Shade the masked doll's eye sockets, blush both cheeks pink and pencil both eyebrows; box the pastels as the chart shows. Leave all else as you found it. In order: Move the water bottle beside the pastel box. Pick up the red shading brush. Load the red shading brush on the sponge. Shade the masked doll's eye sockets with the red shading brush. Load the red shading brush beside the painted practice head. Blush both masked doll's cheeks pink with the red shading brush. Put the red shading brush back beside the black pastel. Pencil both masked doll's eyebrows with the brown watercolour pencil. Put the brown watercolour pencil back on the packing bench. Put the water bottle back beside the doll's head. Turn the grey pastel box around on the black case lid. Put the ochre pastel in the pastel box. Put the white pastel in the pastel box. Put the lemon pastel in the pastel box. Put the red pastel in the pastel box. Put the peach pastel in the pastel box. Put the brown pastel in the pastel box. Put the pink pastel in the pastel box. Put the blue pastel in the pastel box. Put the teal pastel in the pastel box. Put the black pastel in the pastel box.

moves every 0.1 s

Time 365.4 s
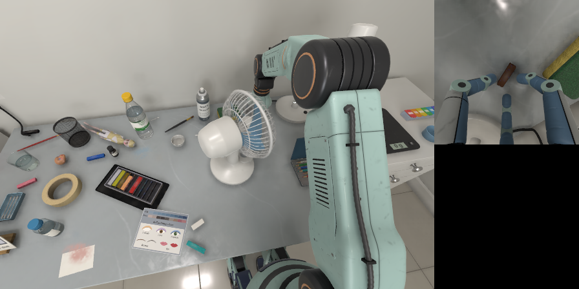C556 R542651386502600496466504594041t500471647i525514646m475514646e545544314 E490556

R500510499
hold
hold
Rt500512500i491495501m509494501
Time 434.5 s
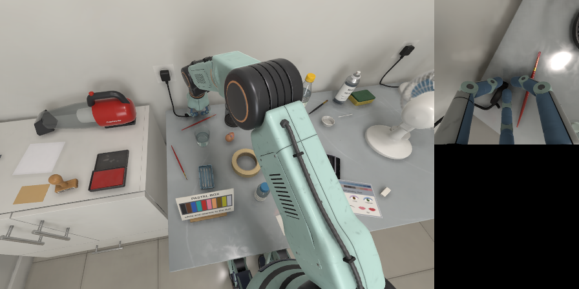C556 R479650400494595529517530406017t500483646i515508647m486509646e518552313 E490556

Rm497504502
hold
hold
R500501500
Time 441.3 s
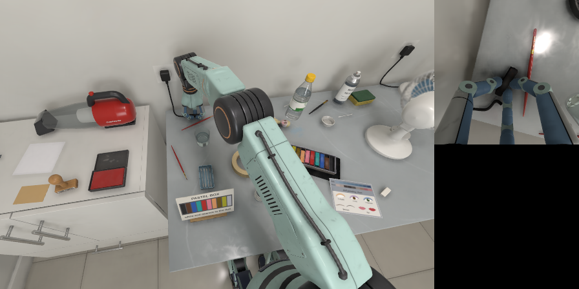C556 R474653397500600504503504400014t500482646i511508644m488509644e513572319 E490556

Ri499496499m499496499
R500499500
R501489499
R504478499500503500500i498497499m503497499
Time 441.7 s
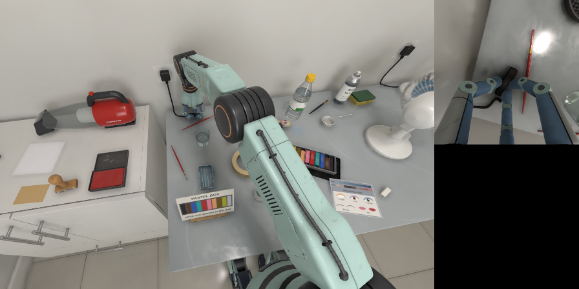C556 R475650396500600504502504400015t500482646i511508644m488508644e513571318 E490556

R512470495500514500500
R520467491500525501500
R525464488500530501500
R527464486499532501500
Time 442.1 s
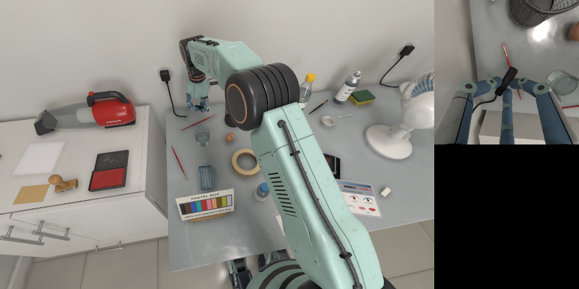C556 R484636393500600504466504406014t500482646i511508644m489508644e518555314 E490556

R529468484499533501500
R530472481499534501500
R530480479499534500500
R529488477499534500500
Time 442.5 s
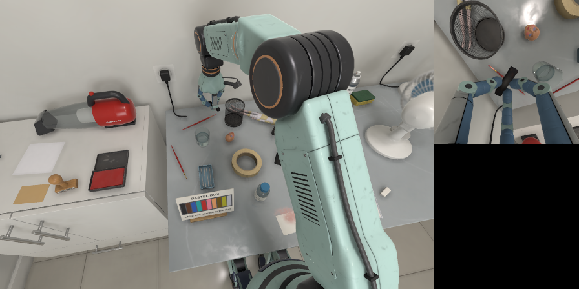C556 R497625384500600504424502434014t500482646i511508644m489508644e527538306 E490556

R529494475500534501500
R530498473500534501500
R530499472499533500500
R530500472499533500500
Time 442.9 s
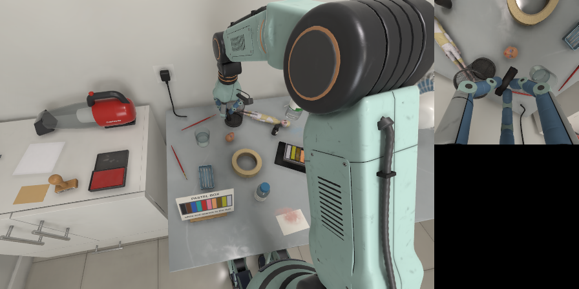C556 R509624372500600504402501480014t500482646i511508644m489508644e534526297 E490556

R530500473499533500500
R530499472499534501500
R530499472499534501500
R530500473499533500500
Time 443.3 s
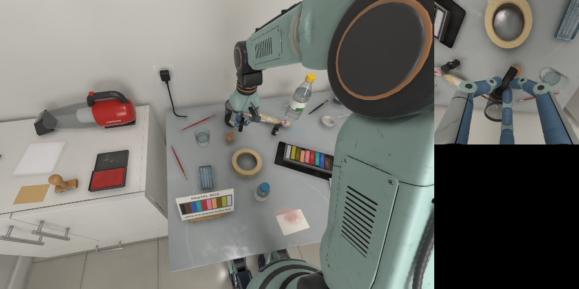C556 R521624361499600503403499524014t500482646i511508644m489508644e540518287 E490556

R531500474499533500500
R532499476499534500500
R533499479499533500500
R533500482499534500500
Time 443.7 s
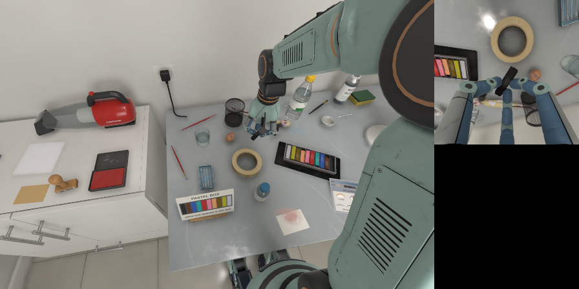C556 R537624350500600502431498573014t500482646i511508644m489508644e545513279 E490556

R530500487499534500500
R526500491500533500500
R525500494500533500500
R524500495499533500500
